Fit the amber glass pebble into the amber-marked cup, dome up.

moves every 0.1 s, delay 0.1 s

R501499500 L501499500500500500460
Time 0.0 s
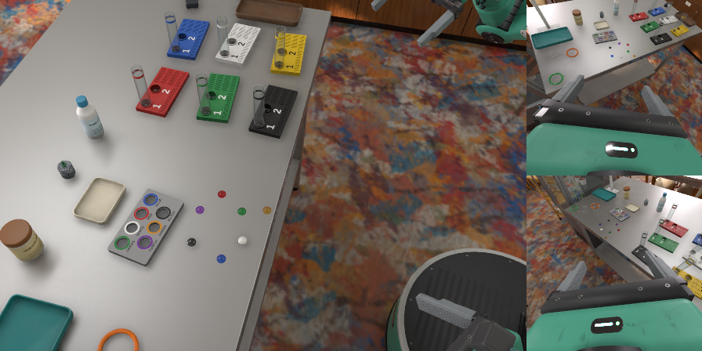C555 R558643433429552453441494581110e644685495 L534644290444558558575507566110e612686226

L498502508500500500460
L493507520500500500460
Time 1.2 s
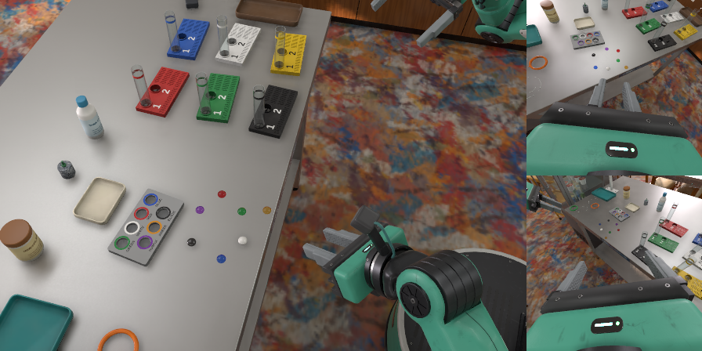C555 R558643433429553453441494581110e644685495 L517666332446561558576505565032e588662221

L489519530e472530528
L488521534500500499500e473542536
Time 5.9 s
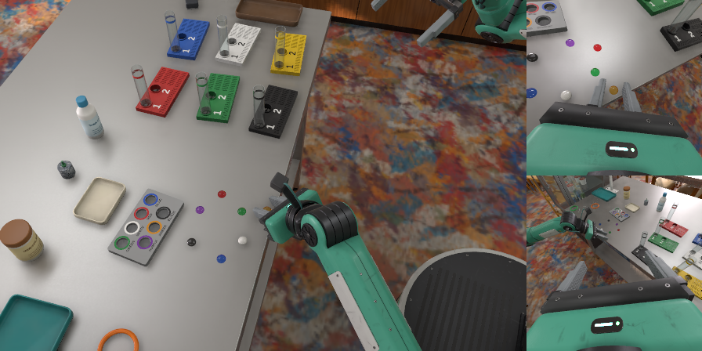C555 R558643433429552453441494581110e644685495 L497710374451565558576500565032e569698264

hold
hold
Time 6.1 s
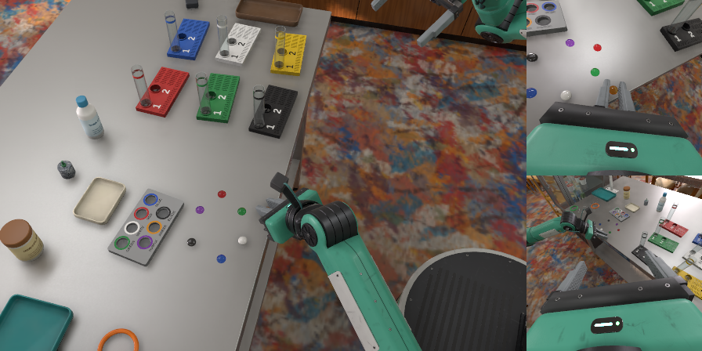C555 R558643433429552453441494581110e644685495 L497710374451565558576500565017e569698264

L499494499
L494484498500500500494
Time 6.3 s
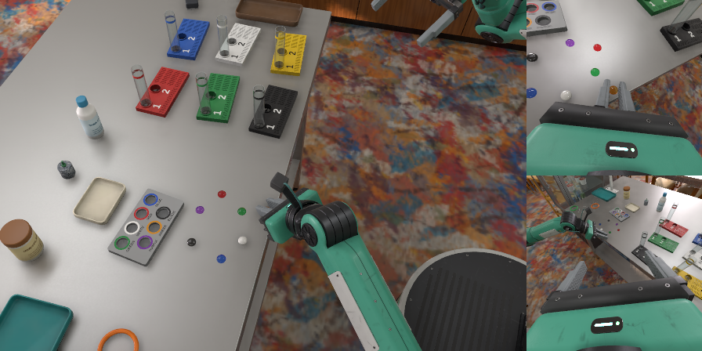C555 R558643433429552453441494581110e644685495 L497710374451565558576500565017e569698264

L482478496500499500500
L467479493500497500500
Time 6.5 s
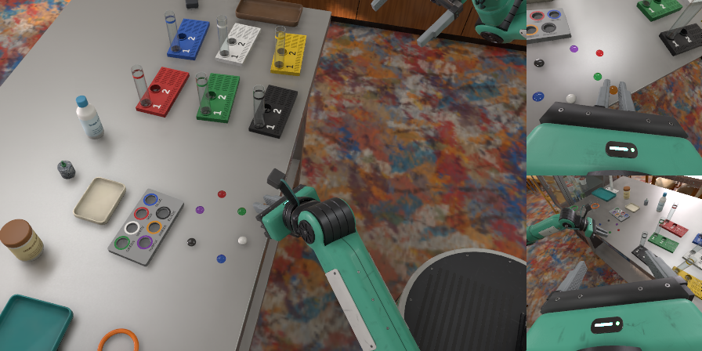C555 R558643433429552453441494581110e644685495 L495706373451565558576500565017e567697264

L456482491501495501500
L451487490501494501500
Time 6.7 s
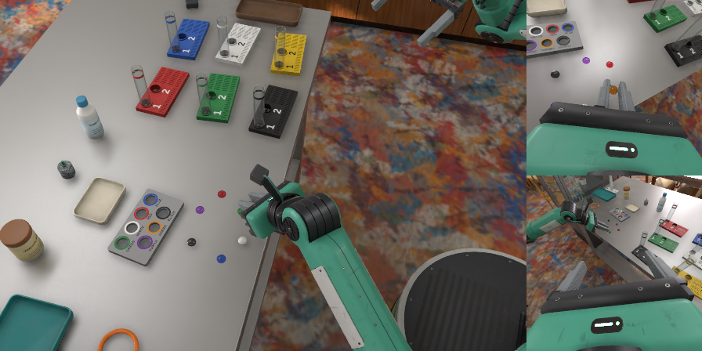C555 R558643433429552453441494581110e644685495 L483701371448565556573500568017e562693267

L450492489501494501500
L450495490501495501500
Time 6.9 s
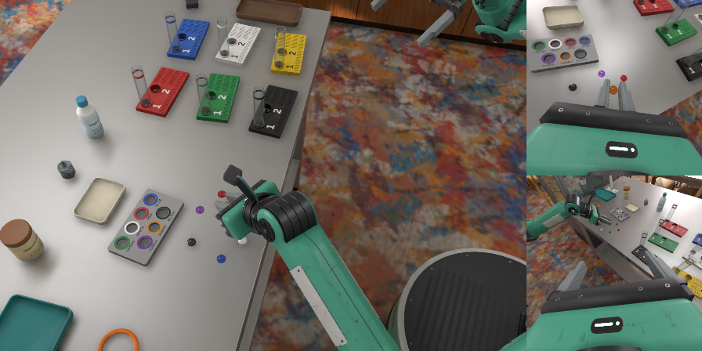C555 R558643433429553453441494581110e644685495 L471699369445564554570500571017e558691270

L450499490501495501500
L450504490500494501500
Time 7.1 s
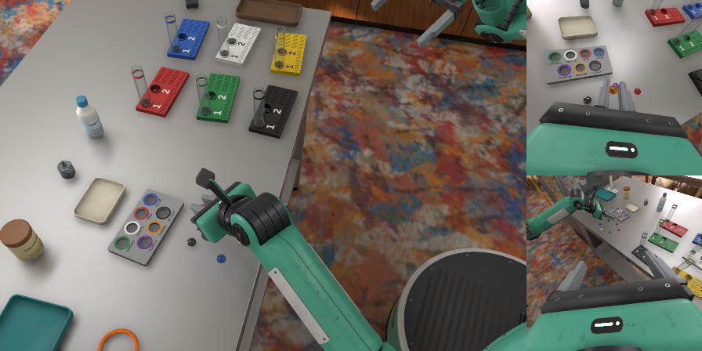C555 R558643433429553453441494581110e644685495 L463699367444564553568499573017e556690272

L455507490500494501500
L464510492500496501500
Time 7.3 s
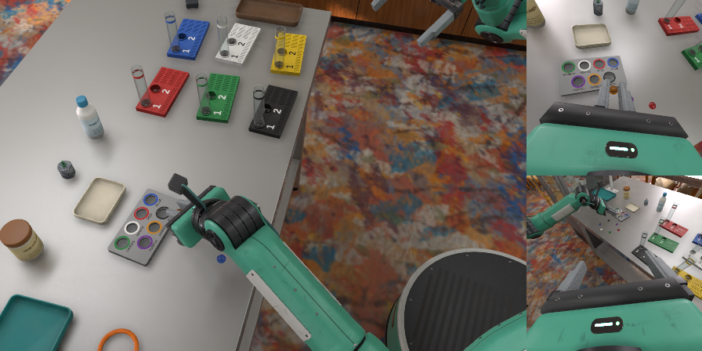C555 R558643433429553453441494581110e644685495 L452700365442563551565499576017e553688277

L474511494500498501500
L486512497
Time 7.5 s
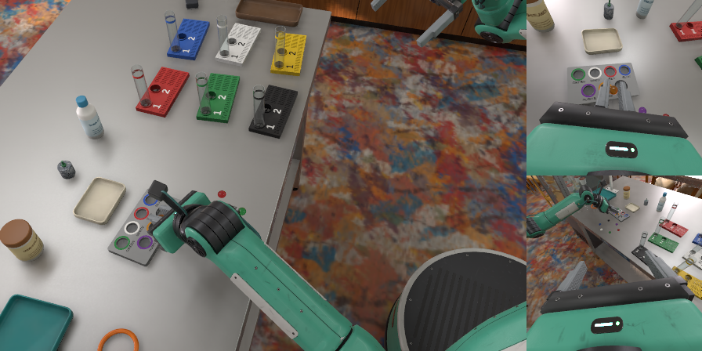C555 R558643433429553453441494581110e644685495 L444703363440563549563500577017e550686280

L495509499
L499503500
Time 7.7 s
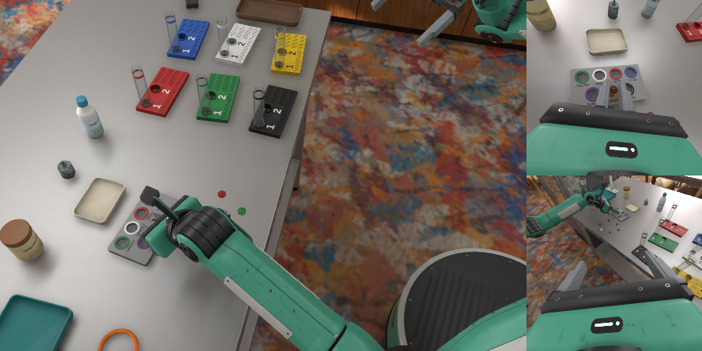C555 R558643433429553453441494581110e644685495 L441706362440563549563500578017e549686282

hold
hold
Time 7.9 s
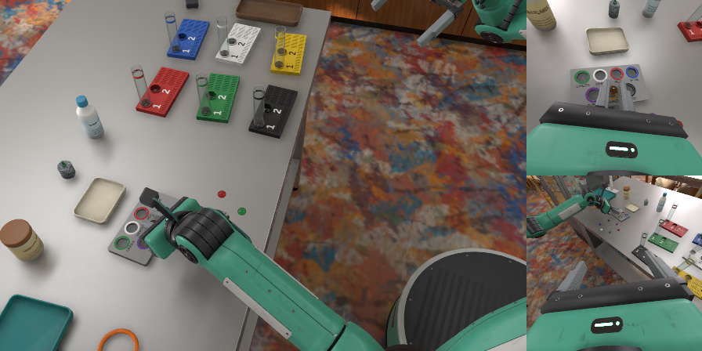C555 R558643433429552453441494581110e644685495 L441706362440563549563500578017e549686283

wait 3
L502499500
hold
L501499500
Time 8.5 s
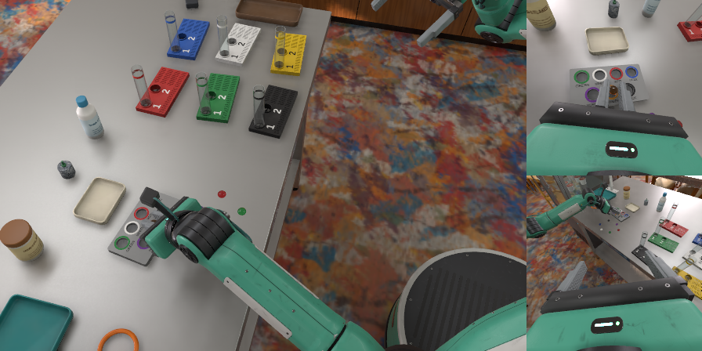C555 R558643433429552453441494581110e644685495 L441706363440563549563500578017e549686283

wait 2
L501501499
L501503498
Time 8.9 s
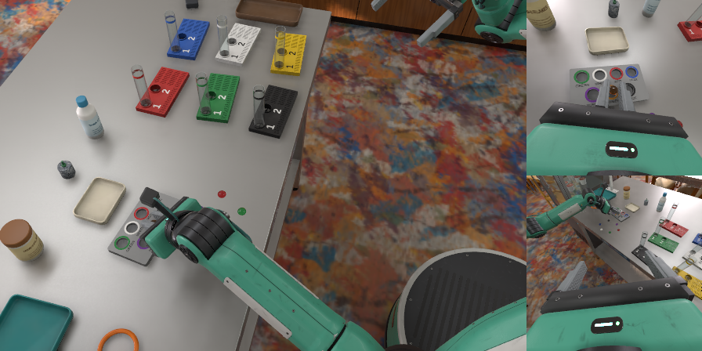C555 R558643433429552453441494581110e644685495 L441706363440563549563500578017e549686283

L501504498
L501503499
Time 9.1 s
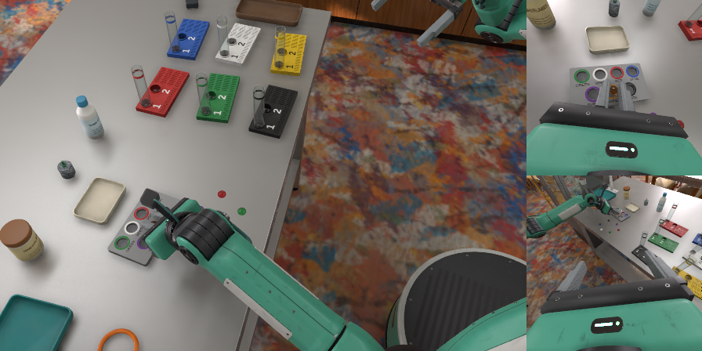C555 R558643433429552453441494581110e644685495 L441707362440563549563500578017e550687283

hold
hold
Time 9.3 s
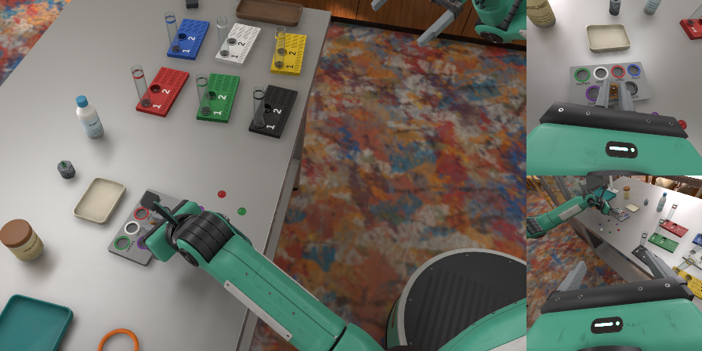C555 R558643433429552453441494581110e644685495 L441708362440563549563500578017e550687283

L501499500500500500523
hold
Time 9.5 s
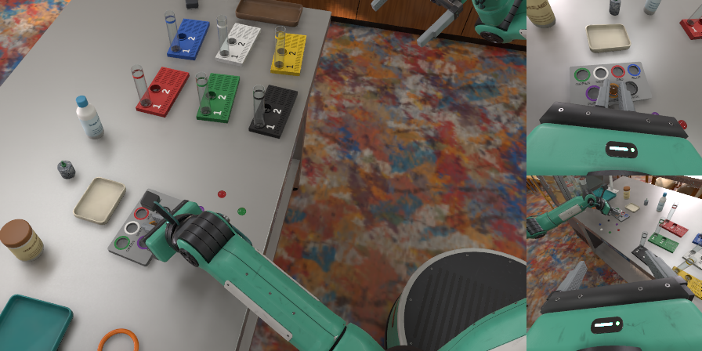C555 R558643433429552453441494581110e644685495 L441708362440563549563500578017e550687283

hold
hold
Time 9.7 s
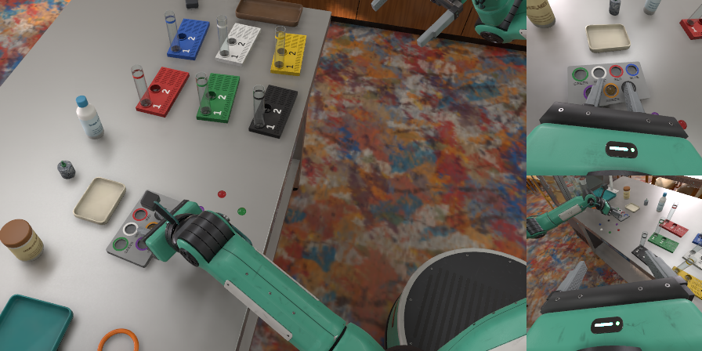C555 R558643433429552453441494581110e644685495 L441708362440563549563500578040e550687283

L501497499
L504484497
L508468494
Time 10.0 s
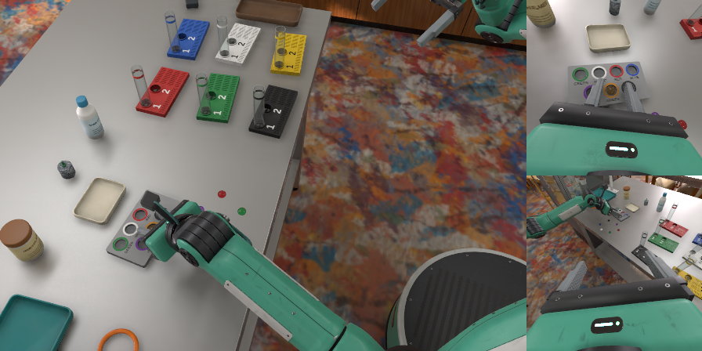C555 R558643433429552453441494581110e644685495 L441708362440563549563500578040e550687283

L516459487
L522458481
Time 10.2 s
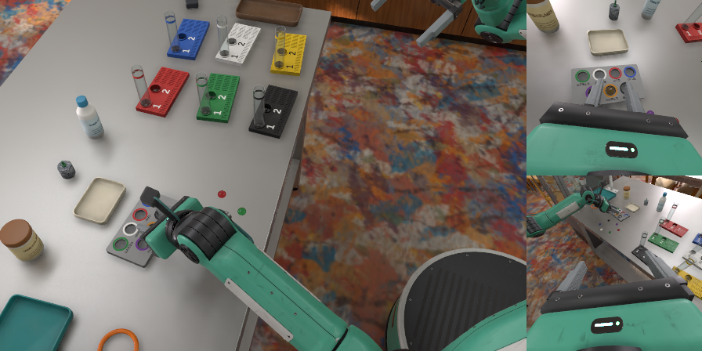C555 R558643433429553453441494581110e644685495 L442702361440563549563500578040e550685280

L525463479
L524471481
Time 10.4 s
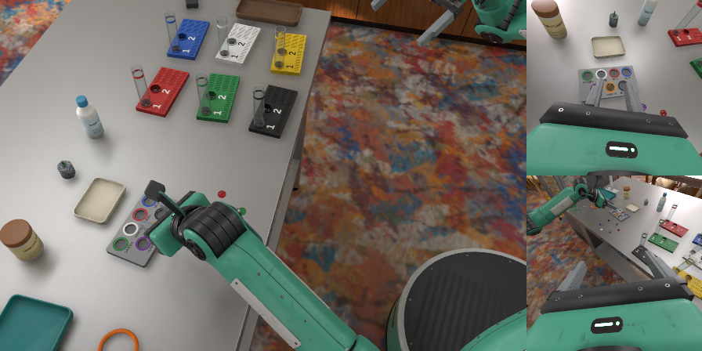C555 R558643433429552453441494581110e644685495 L447692357439563549563500578040e550683274

L515483489
hold
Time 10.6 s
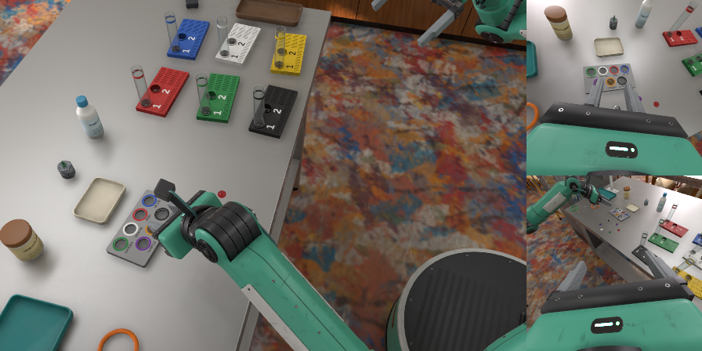C555 R558643433429552453441494581110e644685495 L453686352439563549563500578040e552681268

hold
hold
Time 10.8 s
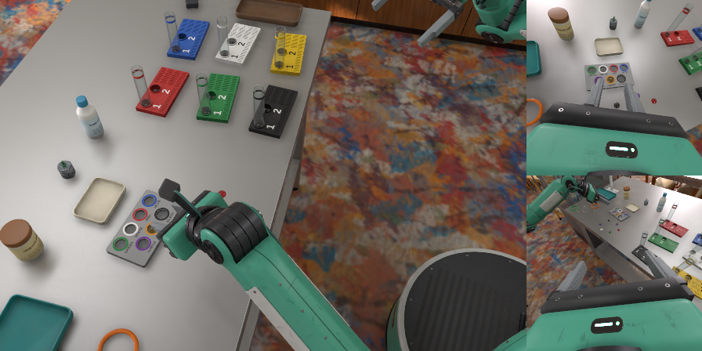C555 R558643433429552453441494581110e644685495 L454685352440563549563500578040e552681267

hold
hold
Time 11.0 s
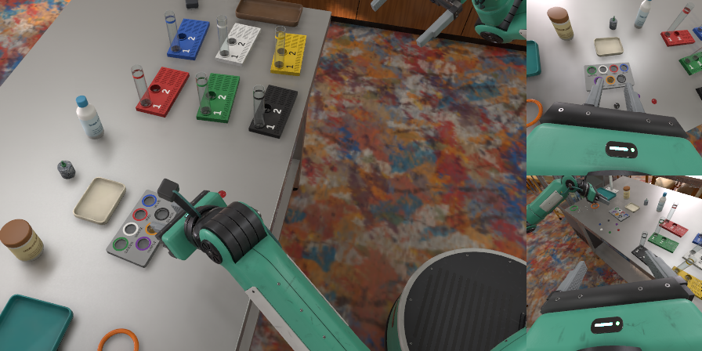C555 R558643433429553453441494581110e644685495 L453685352440563549563500578040e552681267

hold
hold
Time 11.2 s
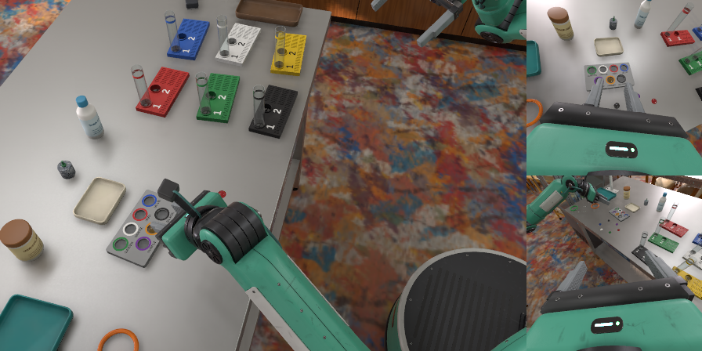C555 R558643433429552453441494581110e644685495 L454685352440563549563500578040e552681267

hold
hold
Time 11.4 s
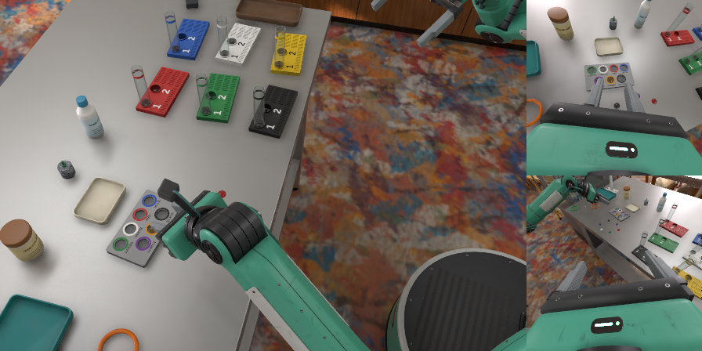C555 R558643433429552453441494581110e644685495 L454685352440563549563500578040e552681267

hold
hold
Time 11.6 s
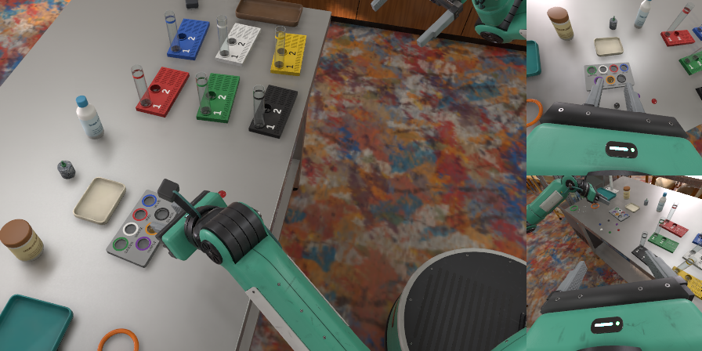C555 R558643433429553453441494581110e644685495 L454685352440563549563500578040e552681267

hold
hold
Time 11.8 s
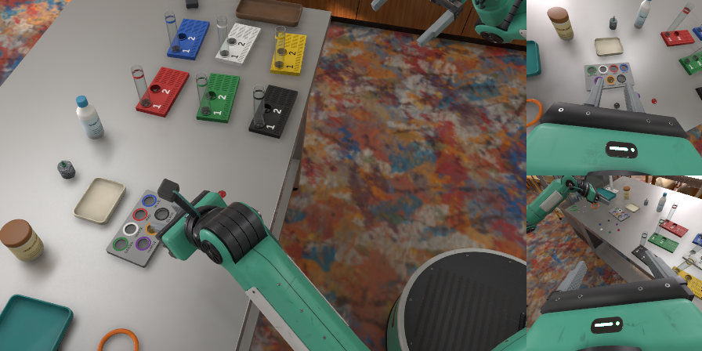C555 R558643433429553453441494581110e644685495 L454685352440563549563500578040e552681267

done
